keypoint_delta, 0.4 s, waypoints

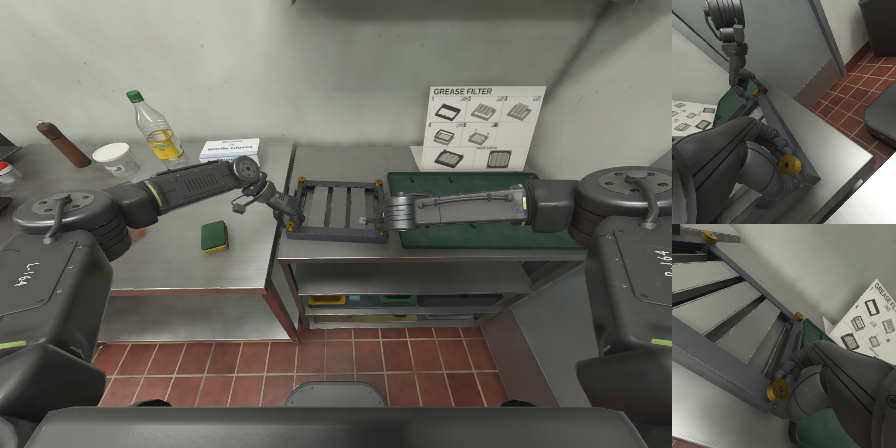R 141 519 406, 0 100 0, 18 0 98, 24, tips 10 20 105, 20 56 105, 6 57 105, -9 36 47, -18 35 43. L -135 519 421, 0 100 0, -100 0 10, 23, tips 14 -20 105, 20 -55 105, 4 -55 105, -9 -36 47, -18 -35 43. Base. Head 0 50. Camera 575, 0 77 63, 100 0 0

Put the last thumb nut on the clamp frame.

R497498503537497484472501501t502494499i500507500m500507500r500498504l500498504 L504498503483497464499502531t499506500i499489500m500492500r500501503l500501503 B500500500
